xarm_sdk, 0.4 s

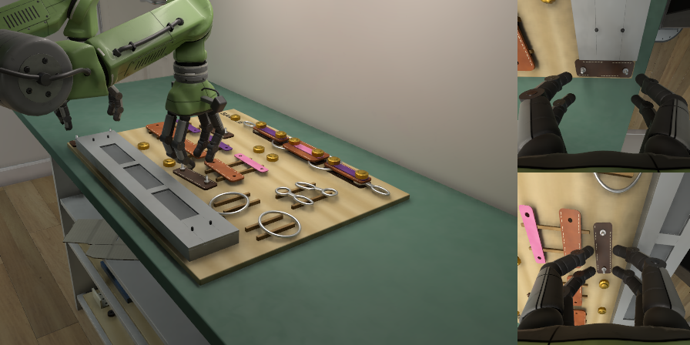R 409 -92 60, 0 0 -100, -99 -14 0, 26, tips 18 -21 147, 18 21 146, -18 21 146, -18 -21 147. L 320 222 63, 0 9 -100, -100 1 0, 91, tips 18 54 147, 18 -54 146, -18 -54 146, -18 54 146. Base. Camera -8 -856 442, 54 72 -43, 81 -59 2
right.set_servo_cartesian([408.8, -92.0, 60.4, -179.8, 0.2, -82.2])
right.set_gripper_position(178)
right.move_thumb(18.4, -21.5, 146.5)
right.move_index(18.4, 20.9, 146.5)
right.move_middle(-18.4, 20.9, 146.5)
right.move_ring(-18.4, -21.2, 146.8)
left.set_servo_cartesian([319.6, 221.7, 63.1, -179.8, 5.1, -90.7])
left.set_gripper_position(616)
left.move_thumb(18.4, 53.7, 146.7)
left.move_index(18.4, -53.7, 146.4)
left.move_middle(-18.4, -53.7, 146.4)
left.move_ring(-18.4, 53.6, 146.4)
base.move(0.0, 0.0, 0.0)

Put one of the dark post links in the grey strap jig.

right.set_servo_cartesian([408.3, -91.2, 60.0, -179.8, 0.2, -82.2])
right.set_gripper_position(181)
right.move_thumb(18.4, -21.6, 146.5)
right.move_index(18.4, 21.5, 146.8)
right.move_middle(-18.4, 21.5, 146.8)
right.move_ring(-18.4, -21.6, 146.9)
left.set_servo_cartesian([317.5, 222.6, 51.2, -179.9, 5.1, -90.7])
left.set_gripper_position(617)
left.move_thumb(18.4, 53.8, 146.7)
left.move_index(18.4, -54.1, 146.7)
left.move_middle(-18.4, -54.1, 146.7)
left.move_ring(-18.4, 54.1, 146.7)
base.move(0.0, 0.1, 0.0)
